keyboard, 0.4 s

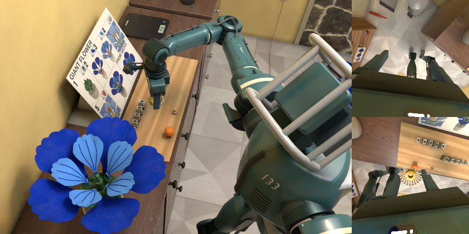R -24 987 876, 0 100 0, -21 0 98, 55. L 13 944 220, 0 100 0, -21 0 98, 110. Base. Camera 1242, 4 78 63, 100 -5 0

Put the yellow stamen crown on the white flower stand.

R> a39 r63 s75 q4 x2
